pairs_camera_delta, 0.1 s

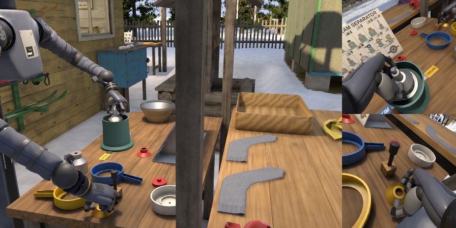R -231 318 1019, -11 83 55, 93 -11 35, 28, tips 16 17 106, 16 77 107, 6 43 74, -10 40 66, -22 39 59. L -280 13 1519, -13 99 1, -86 -12 50, 18, tips 16 -24 107, 17 -69 109, 6 -45 63, -10 -43 56, -22 -42 51. Base. Camera 614, -1 -96 -29

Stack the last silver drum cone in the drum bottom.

R: position x=+0 y=+0 z=+0 grip=-1 thumb thumb_x=+0 thumb_y=+2 thumb_z=+0 index index_x=+0 index_y=-2 index_z=+0 middle middle_x=+0 middle_y=+0 middle_z=+0 ring ring_x=+0 ring_y=+0 ring_z=-1 little little_x=+0 little_y=+0 little_z=+0 | L: position x=+0 y=+0 z=+0 rotation rx=+0.1 ry=+0.0 rz=+0.0 grip=-15 thumb thumb_x=+0 thumb_y=-6 thumb_z=-3 index index_x=+1 index_y=+8 index_z=-3 middle middle_x=+0 middle_y=+0 middle_z=+0 ring ring_x=+0 ring_y=+0 ring_z=+0 little little_x=+1 little_y=+1 little_z=+0 | base forward=+0 left=+0 turn_left=+0.0
